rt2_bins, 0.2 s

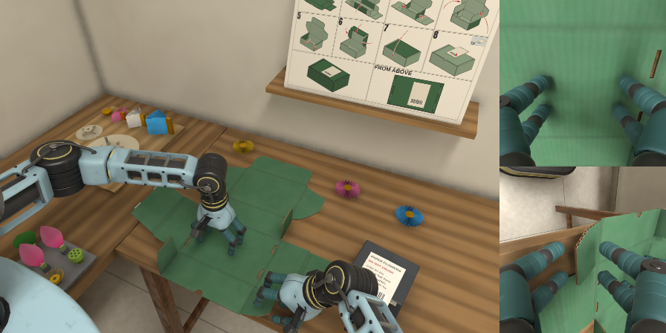R 381 -202 793, 0 62 -78, 1 78 62, 35, tips 19 -26 131, 19 25 131, -19 25 131, -19 -25 131. L 485 -13 776, 0 0 -100, 1 100 0, 70, tips 19 45 131, 19 -42 131, -19 -45 131, -19 43 131. Base. Camera 24 -354 1509, 66 36 -66, 45 -89 -3

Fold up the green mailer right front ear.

0 128 135 136 133 128 128 175 128 128 128 128 128 128 128 128 128 128 128 128 128 128 128 128 128 128 95 128 129 128 128 127 128 128 128 128 128 129 128 128 128 128
